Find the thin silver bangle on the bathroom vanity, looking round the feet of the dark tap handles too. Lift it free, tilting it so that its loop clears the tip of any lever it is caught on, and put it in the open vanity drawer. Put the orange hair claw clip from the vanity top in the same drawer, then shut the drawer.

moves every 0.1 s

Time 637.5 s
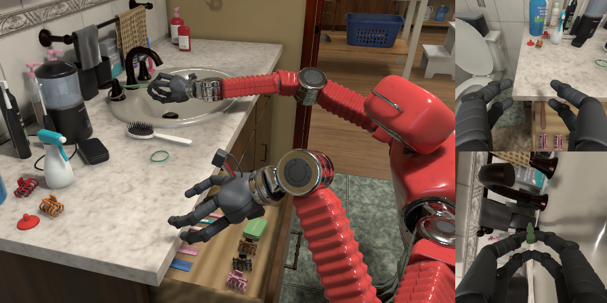C531 R433620562409513539522595520006t518489646i518511647m482505645r482496645e569613549 L483609380418553522526500597062t518539647i518461647m482461647r482539647e562636319

hold
hold
R501497500
R501495501499498501500
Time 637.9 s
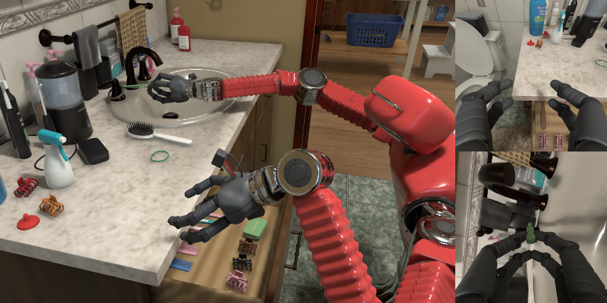C531 R433620562409513539522595520006t518489646i518511647m482505645r482496645e569614549 L483609380418553522526500597062t518539647i518461647m482461647r482539647e562636319

R502494502499497501500
R502493502500497501500
R501493500500498502500
R501493499499499502500
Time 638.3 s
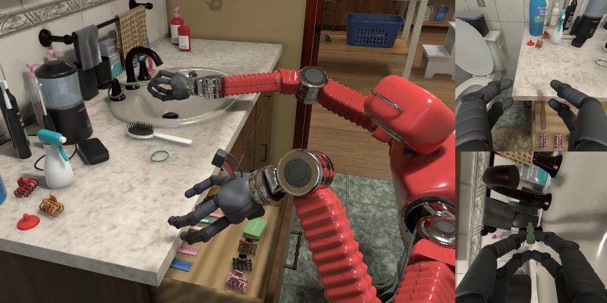C531 R434618563407512535520596519006t518489646i518511647m482505645r482496645e570613551 L483609380418553522526500597062t518539647i518461647m482461647r482539647e562636319

R501494499
R501493498500500501500
R501495498500500501500
hold
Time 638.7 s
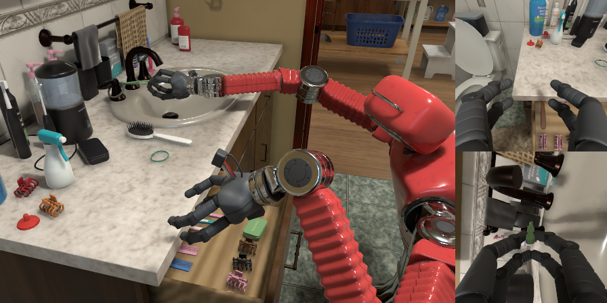C531 R434617562407511535519596519006t518488646i518510646m482505645r482496645e570613551 L483609380418553522526500597062t518539647i518461647m482461647r482539647e562636319

hold
hold
hold
R501497500500500501500
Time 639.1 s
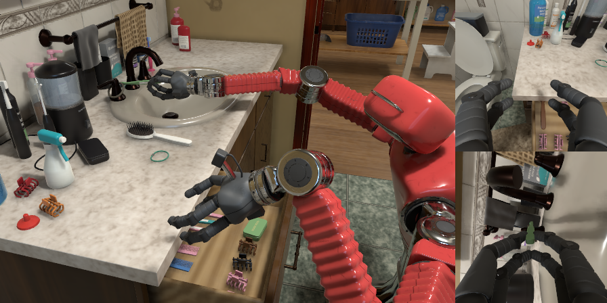C531 R434617562407511535519596519006t518488646i518510646m482505645r482496645e570613551 L483609380418553522526500597062t518539647i518461647m482461647r482539647e562636319

R501495500500499502500
R500494500500499502500
R500494500
R501494498500500502500
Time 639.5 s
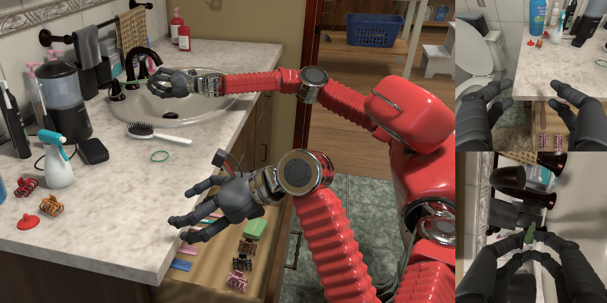C531 R433615562407509535516597519006t518488647i518510646m482505645r482496645e570613551 L483609380418553522526500597062t518539647i518461647m482461647r482539647e562636319

R501493498
R501494499501500501500i499457467
R500494499501500501500
R501496499
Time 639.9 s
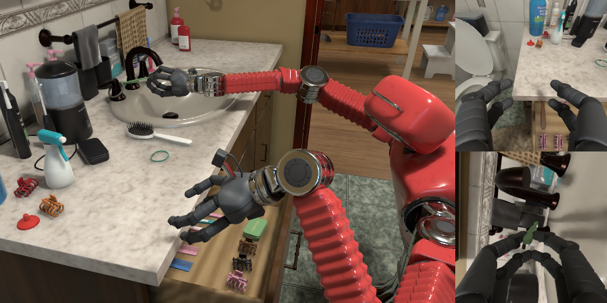C531 R433614562407508535515597519006t518487647i518509645m482505645r482496645e570612551 L483609380418553522526500597062t518539647i518461647m482461647r482539647e562636319

R501497499
hold
hold
hold
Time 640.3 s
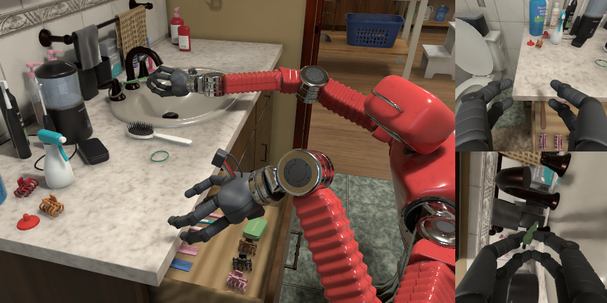C531 R433614562407508535515597519006t518487647i518509645m482505645r482496645e570612551 L483609380418553522526500597062t518539647i518461647m482461647r482539647e562636319

hold
Rt500532480i499458469
R501497499
hold
